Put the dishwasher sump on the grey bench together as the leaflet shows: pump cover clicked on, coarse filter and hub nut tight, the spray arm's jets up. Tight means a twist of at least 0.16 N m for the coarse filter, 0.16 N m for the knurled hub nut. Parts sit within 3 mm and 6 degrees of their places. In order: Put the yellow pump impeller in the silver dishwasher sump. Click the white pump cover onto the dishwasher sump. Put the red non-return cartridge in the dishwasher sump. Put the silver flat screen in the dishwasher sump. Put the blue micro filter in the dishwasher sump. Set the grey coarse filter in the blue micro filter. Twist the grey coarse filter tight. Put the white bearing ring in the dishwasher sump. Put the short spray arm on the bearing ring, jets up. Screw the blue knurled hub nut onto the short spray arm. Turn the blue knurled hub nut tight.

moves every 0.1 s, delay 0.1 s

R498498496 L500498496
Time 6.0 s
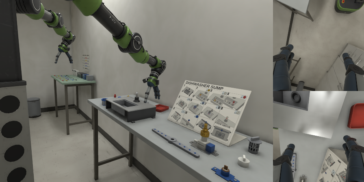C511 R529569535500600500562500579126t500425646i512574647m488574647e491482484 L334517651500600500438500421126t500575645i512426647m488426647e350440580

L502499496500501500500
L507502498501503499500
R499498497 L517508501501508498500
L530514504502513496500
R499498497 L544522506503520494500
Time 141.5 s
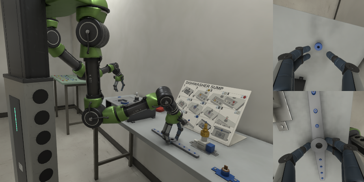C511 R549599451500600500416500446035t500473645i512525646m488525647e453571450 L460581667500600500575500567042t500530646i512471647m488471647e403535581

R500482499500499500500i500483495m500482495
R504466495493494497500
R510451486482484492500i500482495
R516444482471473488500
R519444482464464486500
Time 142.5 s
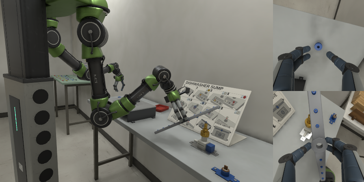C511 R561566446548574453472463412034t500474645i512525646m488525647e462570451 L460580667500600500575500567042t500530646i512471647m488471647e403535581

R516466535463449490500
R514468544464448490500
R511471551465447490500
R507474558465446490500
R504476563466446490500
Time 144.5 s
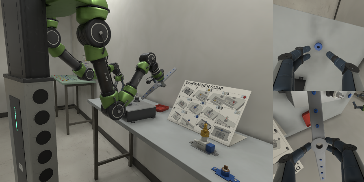C511 R537542543513559579424455546034t500474645i512525646m488525647e474566469 L460581667500600500575500567042t500530646i512471647m488471647e403535581

R470498539467450477500
R470499539466450477500
R467500541465451477500
R461504543465451478500
R453509544464452480500
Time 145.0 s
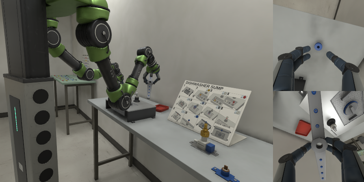C511 R524543559493590543400495492034t500474645i512525647m488525647e479559488 L460581667500600500575500567042t500530646i512471647m488471647e403535581

R448516541466456483500
R447524535470462487500
R456530525477472491500
R472532514486483495500
R486526506494491497500
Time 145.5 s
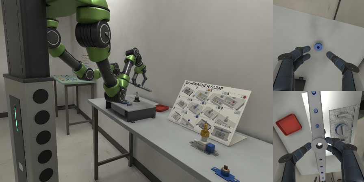C511 R505553571499600502416500446034t500474645i512525647m488525647e469555500 L460581667500600500575500567042t500530646i512471647m488471647e403535581

R495516501
hold
hold
R500500499
hold
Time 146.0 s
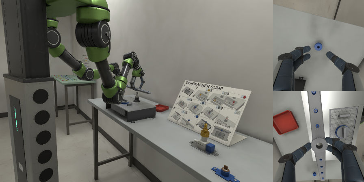C511 R504558572500600501418501443034t500474645i512525647m488525647e468556498 L460581667500600500575500567042t500530646i512471647m488471647e403535581

hold
R500499498
R500499497
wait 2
R500499498
hold
Rt500519494i500482494m500482494
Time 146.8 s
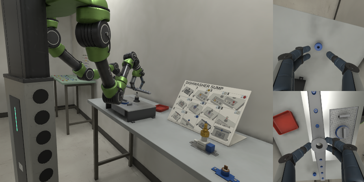C511 R504558571500600501418501443034t500474645i512525647m488525647e468557497 L460581667500600500575500567042t500530646i512471647m488471647e403535581

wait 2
R500501498499500500500
R501504498
R501508498
R500511499
R500513499
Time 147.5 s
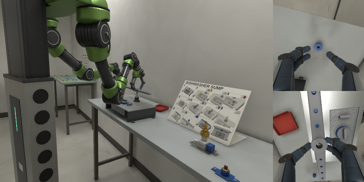C511 R504560571500600500418500443034t500474645i512525646m488525647e468557497 L460581667500600500575500567042t500530646i512471647m488471647e403535581

R499512499
R500511498
R500510498
R500510498
R500510499
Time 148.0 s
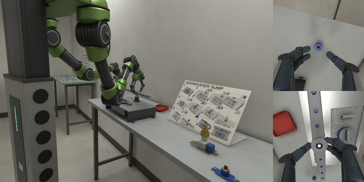C511 R504564571500600500418500443034t500474645i512525646m488525646e467558495 L460581667500600500575500567042t500530646i512471647m488471647e403535581

R500510499
R500509499
R500506498
hold
hold
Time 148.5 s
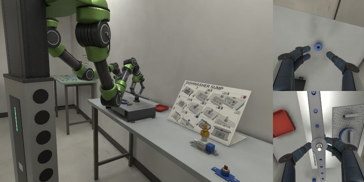C511 R504568571500600500418500443034t500474645i512525646m488525646e466560493 L460581667500600500575500567042t500530646i512471647m488471647e403535581

hold
Rt500515496i500487496m500486496
R500498499t500505499i500495499m500495499
Rt500499500i500501500m500501500
Rt500498500i500502500m500502500
Rt500497500i500503500m500503500
